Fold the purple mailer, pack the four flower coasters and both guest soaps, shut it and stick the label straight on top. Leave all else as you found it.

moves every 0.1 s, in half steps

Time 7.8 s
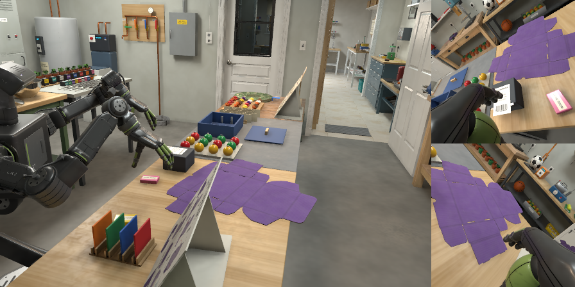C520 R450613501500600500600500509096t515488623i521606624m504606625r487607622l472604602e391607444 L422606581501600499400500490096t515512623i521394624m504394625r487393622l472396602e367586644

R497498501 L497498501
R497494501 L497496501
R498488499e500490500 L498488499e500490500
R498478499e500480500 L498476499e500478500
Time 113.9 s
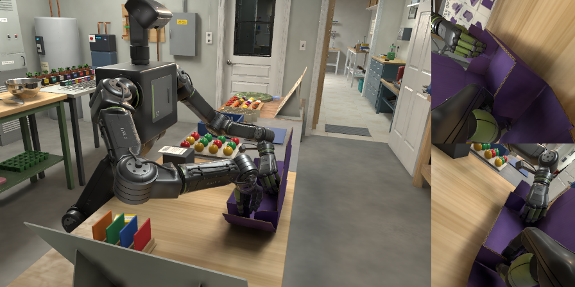C520 R525642478496600502534500594000t515544621i517555624m505556624r488555622l473555609e456586417 L558651529536592485534502594000t515459624i520447626m504448624r488448620l473449609e505612616

R522514495509500531500e549504527 L496522507496496479500
R516510496505500519500i503482492l499498499 L496524507496494476500
L496524507494494475500
L493524508495496474500
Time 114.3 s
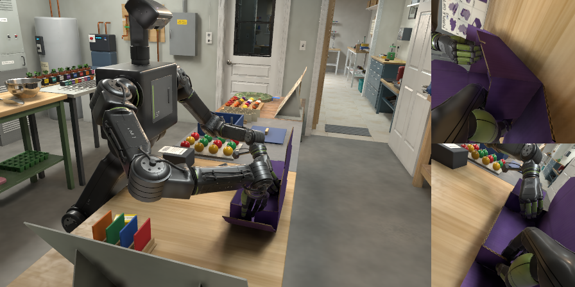C520 R527643477481598506533500594000t515543621i517555624m505556624r488555622l473555609e463587421 L557651529555582481531502595000t514459624i520448626m503447625r488447621l472448609e499615621

L493524508495496474500
L493524508495494474500
L491524506495494474500
Ri503481491m500492496l498499500 L490524508496496472500
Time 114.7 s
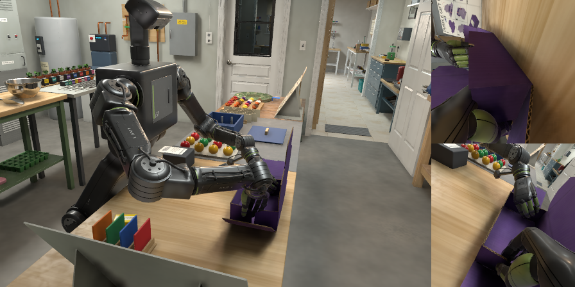C520 R527643477481598506533500594000t515543621i517555624m505556624r488555622l473555609e463587421 L557651529568570479528502596000t514460624i520448626m503447625r488447621l471448610e491618624

L490526508495496474500
L490528508496498479500
hold
Ri501482491r500497499l499500500
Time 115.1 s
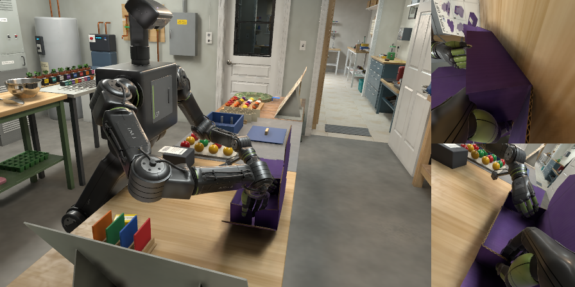C520 R528643477482598506533500594000t515543621i519555624m504556624r488555622l472555609e464587421 L557650529573565480525501597000t515460624i521448626m503448625r488447621l472448609e488620624

hold
Rt502522489i499486494m500494497r500498499
Rt497508497i493495498m500498499r500501500
R497498501t496499500i492501500m500501500r500503501l500501500
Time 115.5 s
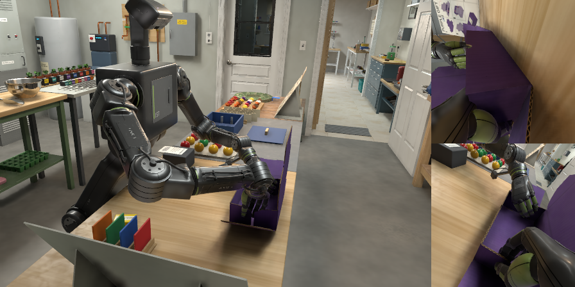C520 R528643477482598506534500594000t517543622i521556625m504557624r488554621l471556609e463587421 L556650529573566481525500597000t515460624i521448626m503448625r488447621l472448609e488620624

R497484501t498498500i497501500m500501500r500504501l501501500
R499468502t499499500r500502500
R500458500t499498500i500501500m500502500r500503500l501502500
R501456498498502499500t499492500i500505499m500506499r500509500l500508500
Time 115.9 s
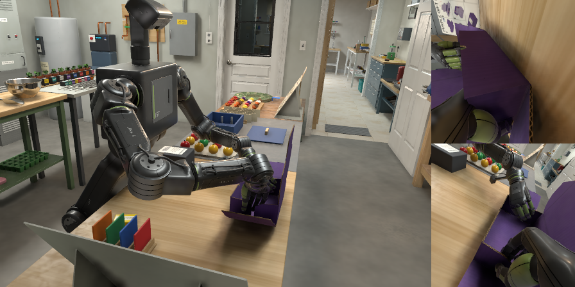C520 R528638477481598506534501594003t516541622i519559625m504559625r488557621l471558610e463585420 L556651529573565480526501597000t515460625i521448626m504448625r488448620l473450609e488620624

R505452496496506491500t499488502i501509500m500509500r500510500l500512500
R509450496494510480500i501508499m500508500l501509499
R510450499491512476500t500486502i502512500m500510501r500510500l501511499
R508452491494510475500t500491501i501505500m500505500r500506500l501507500
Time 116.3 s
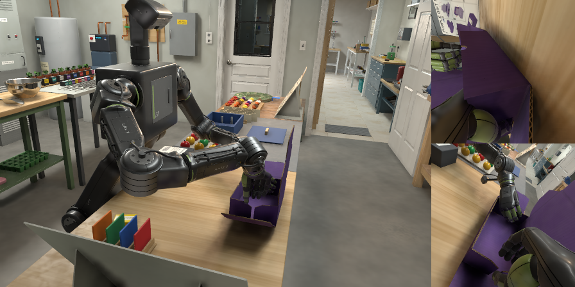C520 R530627476496600502541500591030t515526624i520572625m504571625r488570622l472572609e460581417 L556651529573565480526501597000t515460625i521448626m504448625r488449620l473450609e488619625

R491458453512504479500t500492501i501503501m500504501r500506500l500506500
R473464409533500485500m500501500r500502500
R466466386543496486500e406492466
R465470383544496485500t500499500
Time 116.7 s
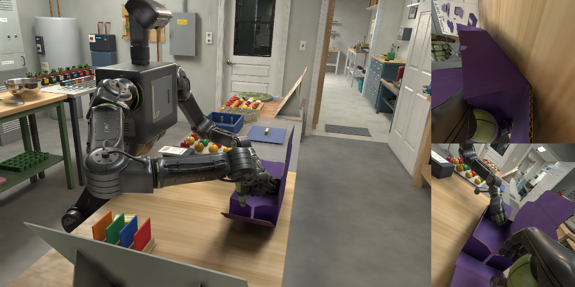C520 R526620460507598521539478589037t515521625i521573625m504573625r488574621l472576609e444578410 L556651529573565480526501597000t515460625i521448626m504448625r488449620l473450609e488620624

R470482395541496487500
R474502412534496490500t500502500i500499500r500499500l500498500
R482534433525496494500t500501500m500499500
R486566450516498496500m500500501r500497500l500497500
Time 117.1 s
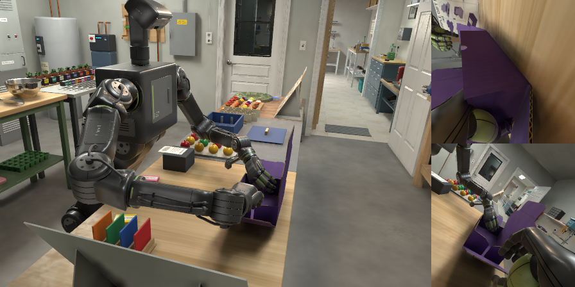C520 R520622440514588546534452581035t515522625i521572625m504573625r488573621l472575609e436581409 L556651529573565480526501597000t515460625i521448626m504448625r488449620l473450609e488620625

R489586463511500497500t501508499i500496500m500498500
R492588472508500498500t500502500i500498500m500497500l500498500e519536519
R495556485t501509498i500495499m500497499
Rt500498500i500501500m500499500
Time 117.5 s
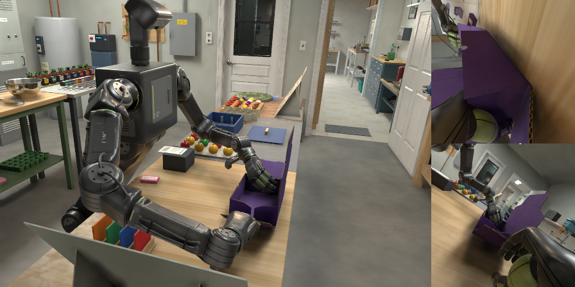C520 R518637435516585551533447578026t516528624i521568625m504570625r488571621l472572609e439588412 L556651529573565480526500597000t515460625i521448626m504448625r488449620l473450609e488620625

Ri500501500
Rt499495501
hold
hold
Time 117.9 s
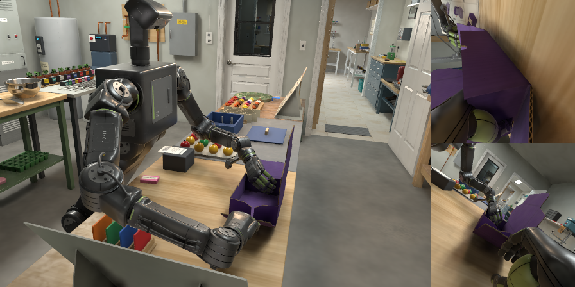C520 R518637435515585550533448578031t515524624i521570625m504570625r488571621l472572609e439588412 L556651529573565480526500597000t515460625i521448626m504448625r488449620l473450609e488620625

R502498504
R504498505
hold
hold
hold
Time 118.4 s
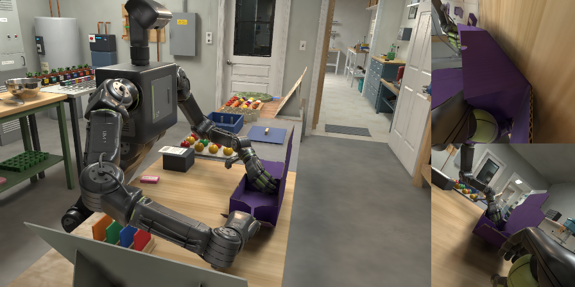C520 R519637435515585550533448578031t515524624i521570625m504570625r488571621l472572609e439588413 L556651529573565480526500597000t515460625i521448626m504448625r488449620l473450609e487620625

L497528505500500484500
L497528505506500483500
L497526505510502483500
L498526508509502482500
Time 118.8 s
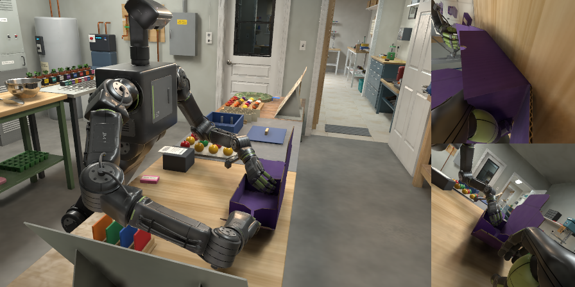C520 R519637435515585550533448578031t515524624i521570625m504570625r488571621l472572609e439588413 L556651529574565484526494596000t515460625i521448626m504448625r488449620l473450609e488621623

L498526508503502483500
hold
hold
R506504525515500495500t500498500i500502500m500501500r500501500l500502500
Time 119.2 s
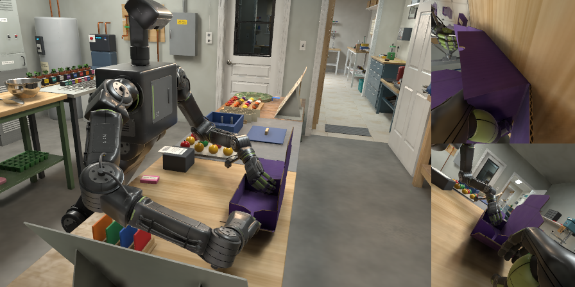C520 R519637435515585550533448578031t515524624i521570625m504570625r488571621l472572609e439588413 L556651529575564485526491596000t515460625i521448626m504448625r488449620l473451609e488621622

R513508545528500492500t500497500i500503500m500503500r500503500l500503500
R513502552527500490500e508544526
R513488552518500494500t500497500i500503500m500505501r500503500l500503500e497536521
R513482557510500499500m500507501r500502500
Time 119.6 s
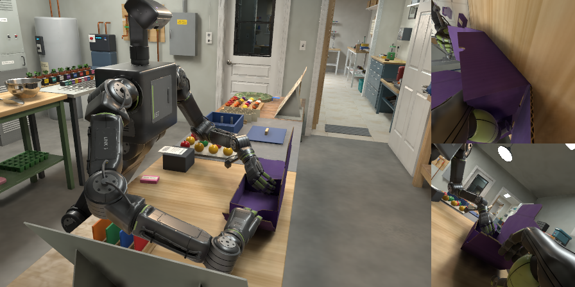C520 R521635444522573565530432567036t515521624i521573625m504571624r488574621l473575609e440596417 L556651529576564485526491596000t515460625i521447626m504449624r488449620l473451609e487621622

R513480559t500496500i500504500m500508502r500504500l500504500 L499524509498500487500
R517486561502498501500m500505501r500503500
R518488555507500497500t500496500i500504500m500504500r500504500l500504500
R517494557511500497500i500502500r500502500l500502500
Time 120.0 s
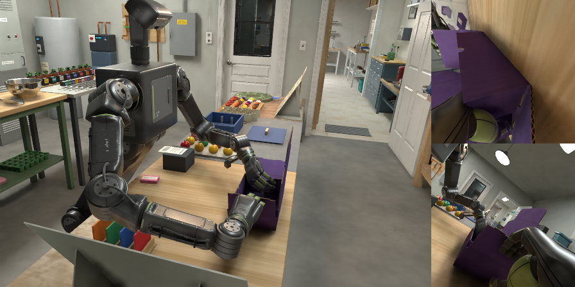C520 R525632456522570568529429564046t515517624i521577625m504579626r488577621l473580609e440598418 L556651529576564486525491596000t516460625i521447626m504449624r488450620l473451609e487621622

R517498557511500497500t500497500i500502500m500502500r500502500l500502500
R517500557509500496500
R517502557507500497500m500501500
R517502557
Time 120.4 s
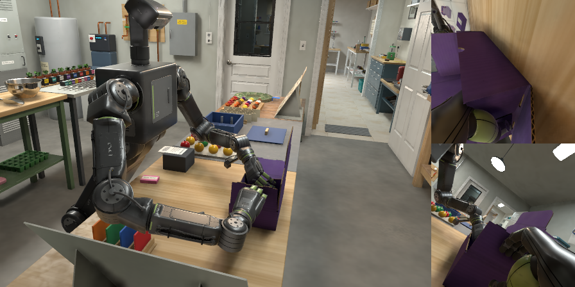C520 R528632468523564573527424559050t515515624i521579625m504580626r487579621l473581609e442604423 L556651529576564486525491596000t516460625i521447626m504449624r488450620l473451609e487621622

R516502554t500498500i500503500m500502500r500503500l500503500
R514504546485500505500m500501500
R512508542468500511500t500495500i500508500m500504500r500505500
R511510537454500514500i500508500m500505500l500502500
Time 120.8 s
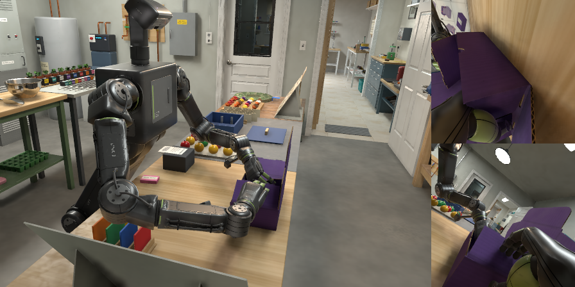C520 R531633478520573565530432567053t514512624i521581625m504580625r487582621l473584609e445603423 L556651529576564486525491596000t516460625i521447626m504449624r488450620l473451609e487621622

R508512533449500516500m500507500r500503500e528448473
R506516525446500516500i500501500m500505501l500502500
R506524518449500516500t501505500i500494500m500497501r500495500l500496500
R504534509457500514500i500494500m500496501r500495500
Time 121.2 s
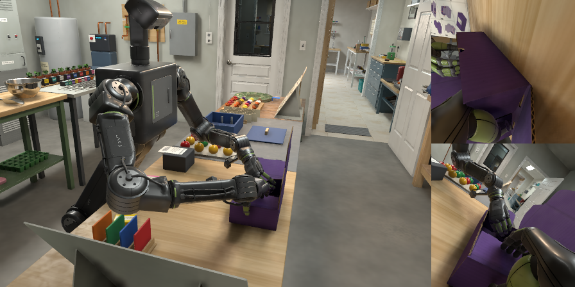C520 R532638482510594533536466587060t515510624i521585625m504586625r487584621l473585609e452593419 L556651529576564486525491596000t516460625i521447626m504449624r488450620l473451609e487621622

R502542501463500511500t500505500i500494500m500495500r500495500l500495500
R497546489465500512500t500503500i500499500m500499500r500497500l500497500
R494546482465500512500t500505500i500498500
R497530486477500507500t500507499i500496500m500498500r500499500l500497500
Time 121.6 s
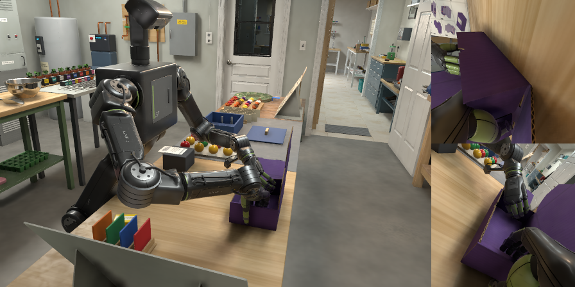C520 R532646480503599510538489592051t515515624i521580625m504582625r487580621l473580609e458590420 L556651529576564486525491596000t516460625i521447626m504449624r488450620l473451609e487621622

R499510495m500497500l500501500
Rt500506499i500495500m500496500l500497500
R500500500t500495501i500500501r500498500l500502500
Rt500494501
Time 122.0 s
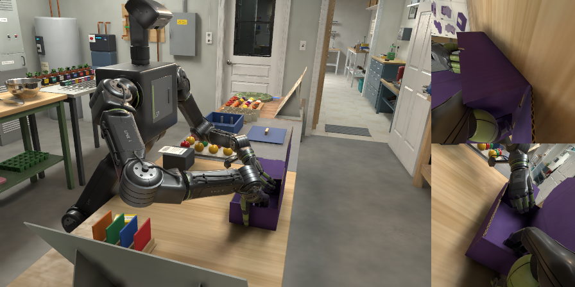C520 R532649478501600503538496593042t515522624i521577625m504579625r487580621l473578609e459590420 L556651529576564486525491596000t516460625i521447626m504449624r488450620l473451609e487621622

Ri500501500
R500502500497498501500t500504500i500499499m500499500r500500501l500495500
R500504496495492501500t500505500r500501500
R500506496495490501500t500505500r500500499
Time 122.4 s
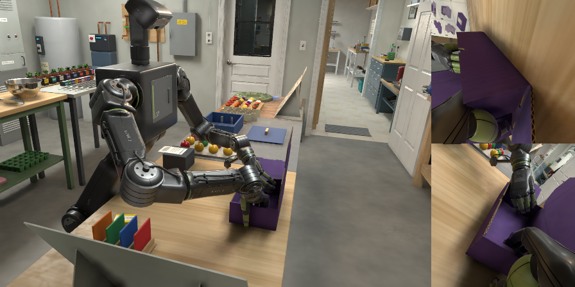C520 R532649478501600502536497593046t515518624i521578625m504579625r487580622l473578609e459590420 L556651529576564486525491596000t516460625i521447626m504449624r488450620l473451609e487621622

Rt500504500i500499500m500499500r500499500l499500500
R499504497t500504500i500500501m500499500r500499500l500501500
Rt500504500i500500501r500500501
Rt500504500m500499500
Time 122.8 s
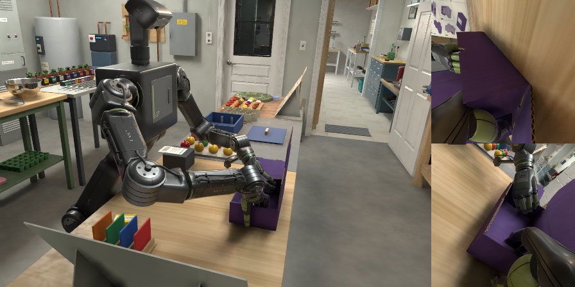C520 R532649478501600501533499594042t515524625i521580626m504580625r487580622l473577609e460590421 L556651529576564486525491596000t516460625i521447626m504449624r488450620l473451609e487621622

Rt500504500i500499500m500499500
Rt500504500i500499499r500499500
Rt500503500m500499500
Rt500503500
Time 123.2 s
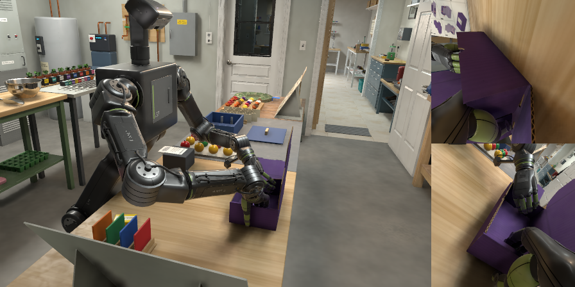C520 R532649477501600501533499594037t515529624i521581625m504581625r487581622l473577609e460590421 L556651529576564486525491596000t516460625i521447626m504449624r488450620l473451609e487621622

Rt500503500i500499500m500499500
hold
Rt499503500i500499500m500499500
Ri500499500
Rt500503500
Rt500503500
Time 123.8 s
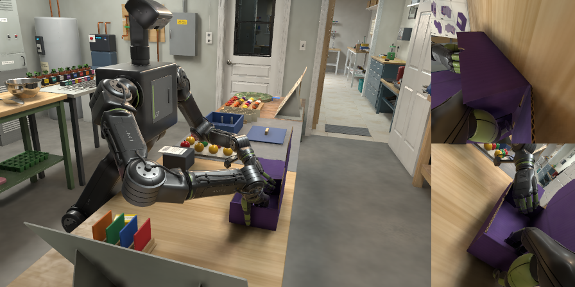C520 R532650477501600501533499594033t515533625i521581625m504581625r487581622l473577609e460590421 L556651529576564486525491596000t516460625i521447626m504449624r488450620l473451609e487621622

Rt500503500
Rt500503500
Rt500503500m500499500
Rt500503500
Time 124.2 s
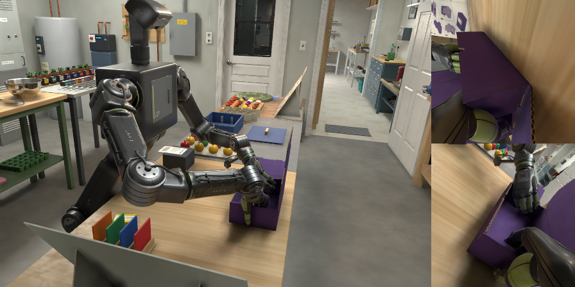C520 R532650477501600501533499594030t515537625i521581625m504581625r487581622l473577609e460590421 L556651529576564486525491596000t516460625i521447626m504449624r488450620l473451609e487621622

Rt500503500
Rt500503500
Rt500503500
Rt501511495i500493499m500496499r500498499
Rt503525488i500485498m500492498r500496499l500499500
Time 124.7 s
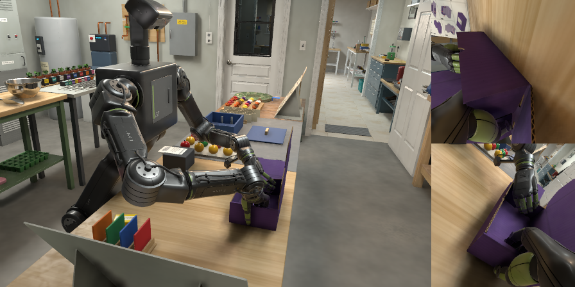C520 R532650477501600501533499594026t515540625i521580625m504581625r487581622l473577609e460590421 L556651529576564486525491596000t516460625i521447626m504449624r488450620l473451609e487621622

Rt505536478i499477496m500487497r500494499l500498500
R500500500499500502500t505534480i499479496
Rr500494500
Ri500481496r501494500
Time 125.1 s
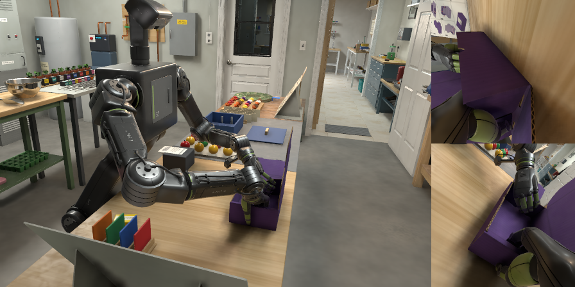C520 R531650477500600501533499594016t515544622i521575625m504576624r487577621l473576609e460590421 L556651529576564486525491596000t516460625i521447626m504449624r488450620l473451609e487621622

Rt505532481r500494500l500499500
Rr500494499l500498500
Ri499485497r500495499
Rm500495500r500495499l500498500
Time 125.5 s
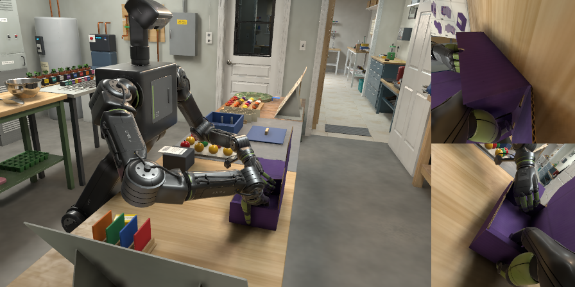C520 R531650476500600500533500594008t516548622i521570624m504572623r487573621l473574609e460589421 L556651529576563486525491596000t516460625i521447626m504449624r488450620l473451609e487621622

Rt504529483m500496500r500496500l500498500
Rt503521489i500492498m500497500r500497500
Rt501505498i500498500m500500499r501500500l500501500
Rt501498500i500502500m500502499r500502500l500503500
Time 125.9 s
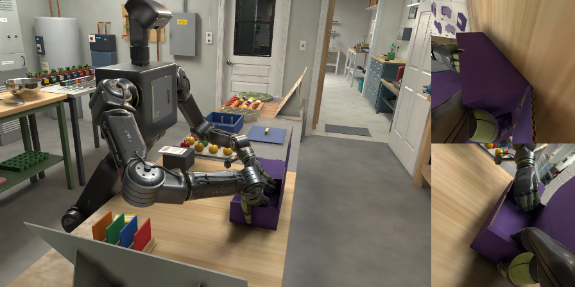C520 R531650476500600500533500594005t515550621i520568624m504570624r487571621l473572609e460589421 L556651529576563486525491596000t516460625i521447626m504449624r488450620l473451609e487621622

Rt501496500i500504500m500504499r500504500l500505500
Rm500504500l500502500
Ri500501500m500501500r500499500l500497500
Ri500496500m500496500r500495500l500495500
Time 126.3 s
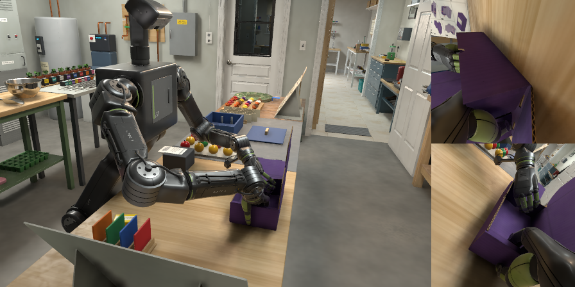C520 R532650477500600500533500594015t515543622i520572624m504574623r487574621l473576609e460590421 L556651529576563486525491596000t516459625i521447626m504449624r488450620l473451609e487621622

Ri500493500m500493500r500494500
Rm500493500
Rt501503499
hold
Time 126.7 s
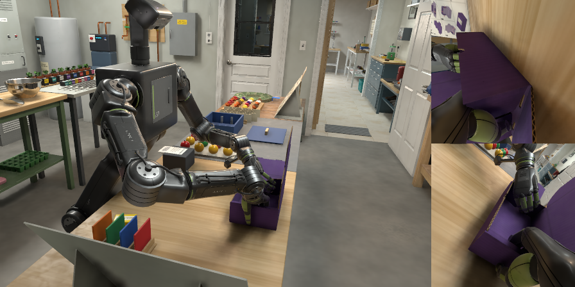C520 R532650477500600500533500594008t515543622i520566624m504566623r488568621l473572609e460590421 L556651529576563486525491596000t516460625i521447626m504449624r488450620l473451609e487621622

Ri500499499
Rt501504498m500499500
Ri500499499m500498500
Rt501509497i500493499m500493499r500495499l500495500
Rt501511497i500492499m500492499
Rt501506499i501500501m500501502r500499501l499498500
Rt502509496i500498500m501500501l499498500
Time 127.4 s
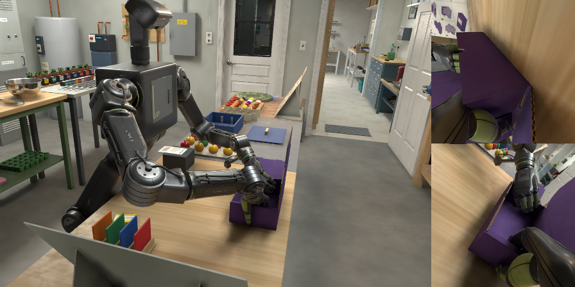C520 R532650477500600501533499594006t515543623i521563624m504564624r487565621l473568609e460590421 L556651529576563486526491596000t516459625i521447626m504449624r488450620l473451609e487621622

Rt504522488i500491497m501497499r500498500
Rt505529482i499485494m501492496r500495498 L500524507
Ri499485494m500492496r501494498
Rt504529483i499483494m500490496l501497500
Rr501496499
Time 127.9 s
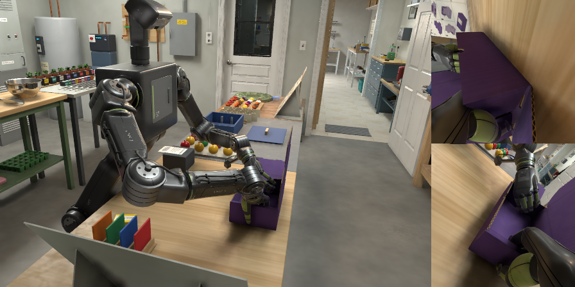C520 R531650477500600501533499595004t515545622i520563624m504564624r488565621l473566609e460590421 L556651529576563486526491596000t516459625i521447626m504449624r488450620l473451609e487621622

Rr500496499
Rm500491497
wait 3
Rt503520490i500489497m500494498r500497499
R502498501503502499500t501505498i500497499m500499499r500499500l500499500
R500498500504502498500t500499500i500502500m500501500r500502500l500502500
R500492500504502498500t500497500i500504500m500504500r500504500l500504500
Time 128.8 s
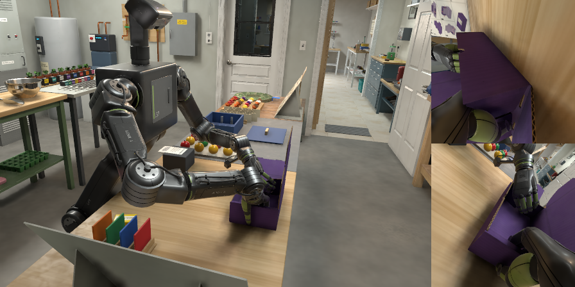C520 R532650477501600502533498594006t515543622i521564624m504565624r487566621l472566609e460590421 L556651529576563486526491596000t516459625i521447626m504449624r488450620l473451609e487621622

R497460501503500499500t500491500i500507500m500507500r500506500l500505500
R495428501503498499500t500483501i500508500m500507500r500506500l500506500e497468482
R493414503t500485502i500505501m500504501r500501500l500502500e496460479
R491420499502498501500i500499501m500498501r500498500
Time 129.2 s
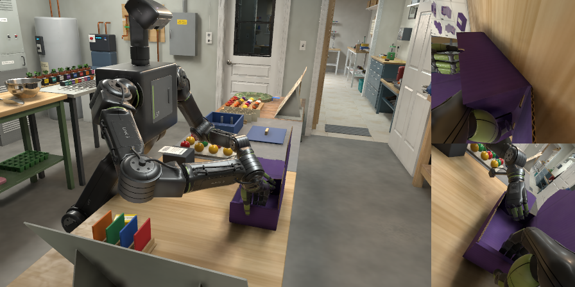C520 R531637477502600504532495595028t515529623i521572625m504572625r487572621l472572609e459584417 L556651529576563486525491596000t516459625i521447626m504449624r488450620l473451609e487621622

R487454487502498501500t500496501
R482494480
R488526486
R498538496
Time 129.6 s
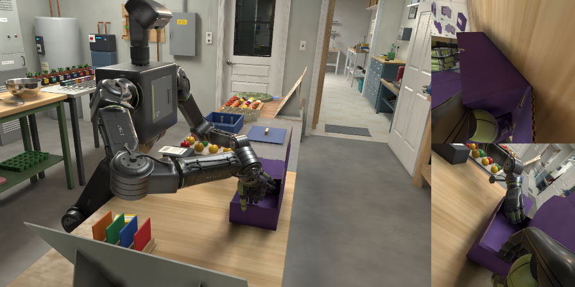C520 R528633474502600505532494595029t515525624i521569625m504569625r487569621l472571609e455583415 L556651529576563486525491596000t516459625i521447626m504449624r488450620l473451609e487621622

R500530500
Ri500502501
hold
R498528496i500503502m500502501
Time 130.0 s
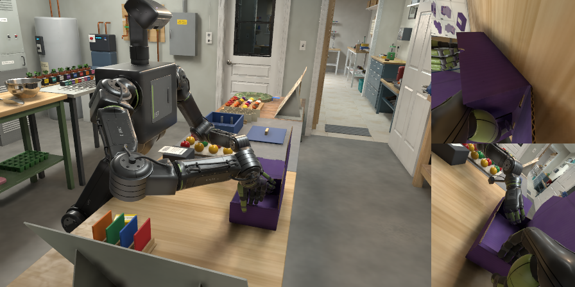C520 R528634474503600507531492595027t515525624i521567624m504567625r487569621l472571609e455583415 L556651529576563486525491596000t516459625i521447626m504449624r488450620l473451609e487621622

Rm501503501 Lt503472487i499517493m501505497
Ri500504502 Lt501490497i500506498m500502499
Lt500501500i500499500m500499500r500499500l500499500
Ri500505502m500503501 Lt499503500i500497500m500497500r500496500l500496500
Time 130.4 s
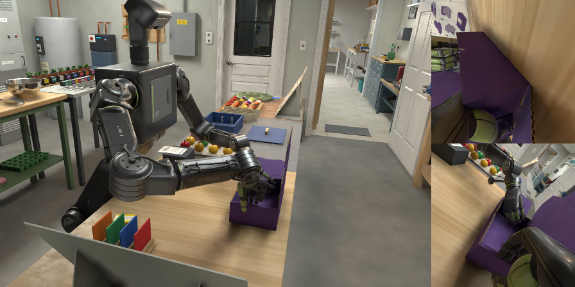C520 R528634474503600508532492595028t515525624i521567625m505568625r487569621l472571609e455583415 L556651529576563486525491596000t516461625i521447626m504448625r488450620l473451609e487621622

Lt499504499i500493500m500495500r500494500l499495500
Lt499503499i500492500m500495500r500495501l499494500
Ri500505502m499502501 Li500494499r499496501l499493500
Lm500498501r499497501l500494501
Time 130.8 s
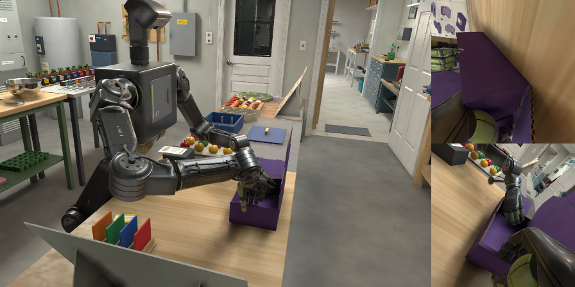C520 R528634474503600508532492595028t515525624i521568625m504569625r487569621l472571609e455583415 L556651529576563486525490596009t515466624i521440625m504443624r488443621l472443609e487621622

L500522504t499502500i500496500m500497501r500496501l500494501
Rm500502501 L500508504i500499501r500497501
Ri500506502 L501492505t499504499i500498500m500496500r500496501l500496500
L502474504t500503500
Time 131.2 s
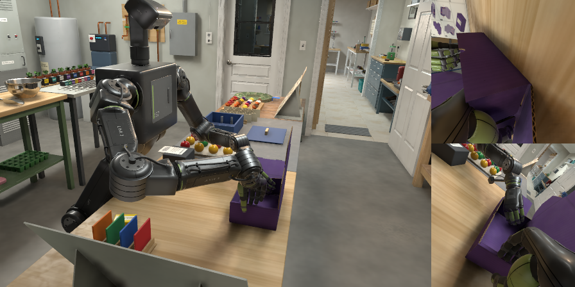C520 R528634474502600508531492595028t515525624i521567625m504569625r487569621l472571609e455583415 L556649530577562486526490596014t514468624i521438625m504439625r488439622l473437609e487621622

L502462501497502493500t500504500i500498500m500497500r500497500l500497500
L498464499499498509500t500502500i500499500r500498500l500498500
Ri500507501 L497468501502496524500t500502500i500498500m500497500r500497500l500497500
L495468501504496533500e533490485
